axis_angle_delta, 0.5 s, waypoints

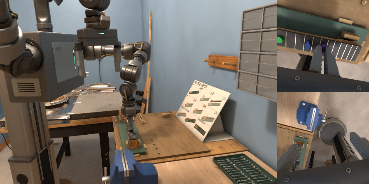R 382 -280 1343, 0 0 -100, -70 -72 0, 110. L 394 93 991, 0 0 -100, 29 -96 0, 7. Base. Camera 577 -877 1417, -13 96 -23, 99 13 -4

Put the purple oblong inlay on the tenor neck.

right position: 0.0 0.0 0.0
left position: 0.0 0.0 -1.0; gripper: 0.0
base: 0.0 0.0 0.0
